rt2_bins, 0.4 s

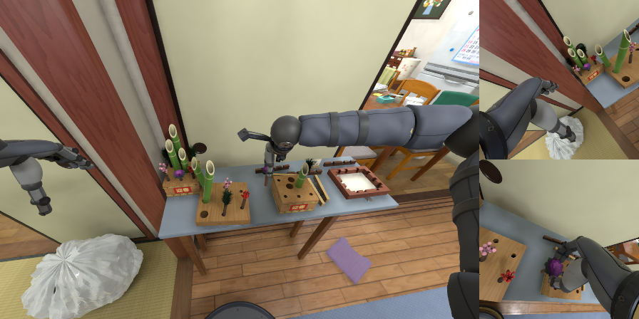R 540 -119 197, -10 1 -99, 98 -19 -10, 38, tips 15 18 124, 24 71 125, 7 70 126, -10 42 58, -22 41 53. L 377 360 331, 0 0 -100, -100 0 0, 96, tips 15 12 123, 21 -106 124, 4 -106 125, -13 -107 122, -28 -104 102. Camera 143 10 600, 74 -4 -67, -5 -100 1

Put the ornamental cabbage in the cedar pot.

0 113 84 136 126 119 32 193 128 128 128 128 128 128 128 128 128 128 128 128 128 128 128 128 128 128 128 128 128 0 128 128 128 128 128 128 128 128 128 128 128 128 128 128 128
